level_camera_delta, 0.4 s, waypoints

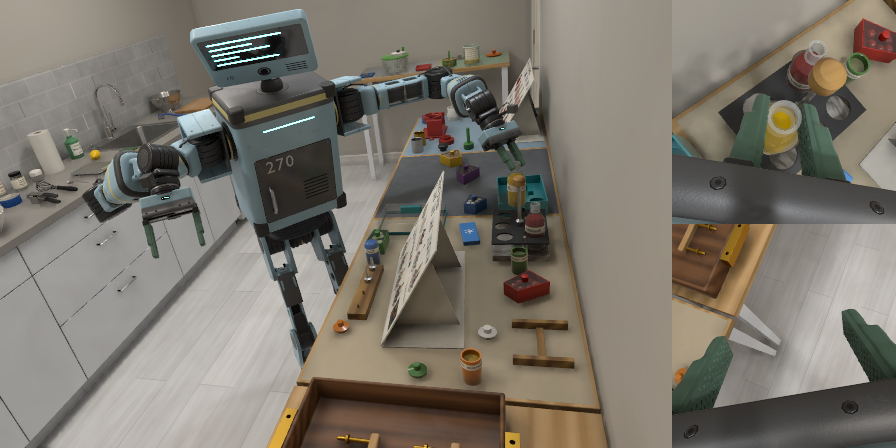R -433 482 959, 16 77 -62, -96 -1 -26, 90. L 418 596 1369, 29 73 -62, -91 1 -41, 24. Base. Camera 1682, -8 45 89, 98 17 0

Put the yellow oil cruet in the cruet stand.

R500500499 L537521468500496500492 B500500500
